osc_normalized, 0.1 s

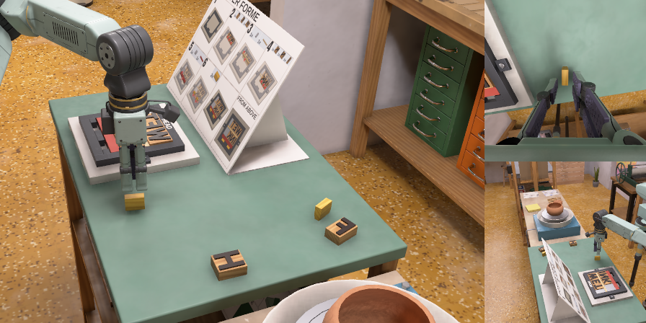R 526 -39 75, 0 0 -100, -28 -96 0, 26. Base. Camera 253 -916 713, 41 73 -55, 88 -47 4

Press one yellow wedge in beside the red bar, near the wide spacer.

[0.000, -0.002, -0.057, 0.000, 0.000, 0.000, 0.56, 0.000, 0.000, 0.000]
